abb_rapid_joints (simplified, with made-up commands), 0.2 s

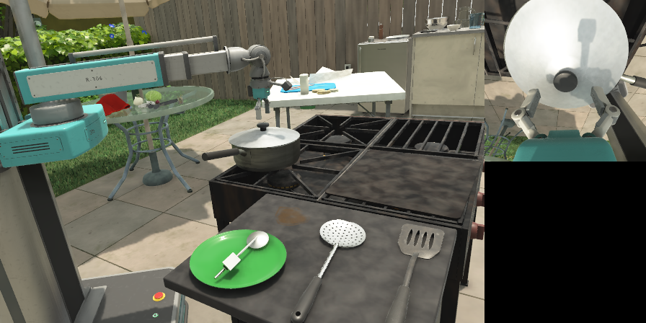R joints -7 50 98 0 -90 35, 674 71 923, 0 -1 -100, -48 -88 1, 70. Torso joints 618. Camera 541 -1125 1219, 4 94 -35, 99 -8 -11
MoveAbsJ [-6.6,50.0,98.3,-0.3,-90.1,35.3], v10, fine, tool0;
g_MoveTo 69.8;
Set_torso [617.9];

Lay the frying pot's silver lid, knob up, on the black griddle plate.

Set_torso [605.4];
